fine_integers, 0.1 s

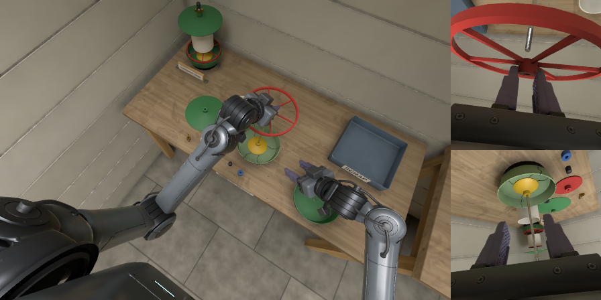R 498 -68 234, 35 61 -71, -87 50 0, 50. L 595 104 347, 74 -19 -65, 25 97 0, 24. Base. Camera 207 30 907, 31 19 -93, 54 -84 0
49840,-6767,23372,-12136,20926,5021,5004,59535,10388,34684,2892,22592,-1340,2387,0,0,0

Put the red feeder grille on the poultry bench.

49894,-6750,23404,-12138,20925,5018,5004,60862,13100,37590,2371,22705,-1176,2,-2,10,3
